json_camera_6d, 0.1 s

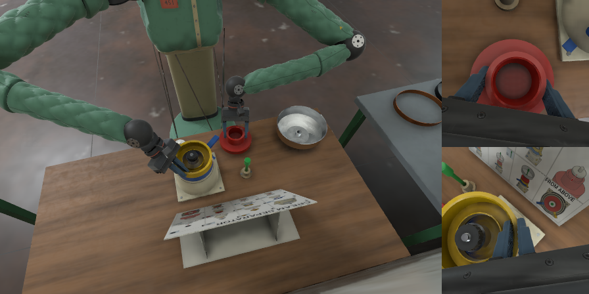R -130 88 824, 57 62 54, -38 78 -49, 9. L 64 -53 1034, 2 89 46, -100 -1 5, 79. Camera 895, -4 -54 -84
{"right": {"position": [-0.130, 0.088, 0.824], "rotation": [0.728, -0.073, -0.682, -0.380, 0.785, -0.490], "gripper": 0.009}, "left": {"position": [0.064, -0.053, 1.034], "rotation": [-0.049, 0.462, -0.885, -0.999, -0.006, 0.052], "gripper": 0.079}}

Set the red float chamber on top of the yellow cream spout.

{"right": {"position": [-0.130, 0.088, 0.824], "rotation": [0.727, -0.072, -0.683, -0.381, 0.785, -0.488], "gripper": 0.000}, "left": {"position": [0.064, -0.053, 1.034], "rotation": [-0.049, 0.463, -0.885, -0.999, -0.006, 0.052], "gripper": 0.039}}
